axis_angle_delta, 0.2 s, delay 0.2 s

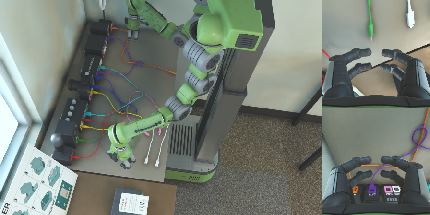R 424 -308 74, 0 0 -100, 0 100 0, 18, tips 18 -17 131, 18 17 131, -18 17 131, -18 -17 131. L 353 457 46, 1 -1 -100, -87 49 -1, 20, tips 18 18 130, 18 -18 130, -18 -18 130, -18 18 130. Base. Camera 208 1023 1337, 0 -57 -82, -99 -11 8

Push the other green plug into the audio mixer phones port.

right position: -0.2 -0.4 0.0; rotation: 0.89 -0.46 0.00 0.3; gripper: 1.7; thumb: 0.0 0.0 0.0; index: 0.0 0.0 0.0; middle: 0.0 0.0 0.0; ring: 0.0 0.0 0.0
left position: -0.2 -0.4 0.3; rotation: 0.89 -0.47 0.00 0.3; gripper: 1.9; thumb: 0.0 0.0 0.0; index: 0.0 0.0 0.0; middle: 0.0 0.0 0.0; ring: 0.0 0.0 0.0
base: -2.5 -6.5 0.1
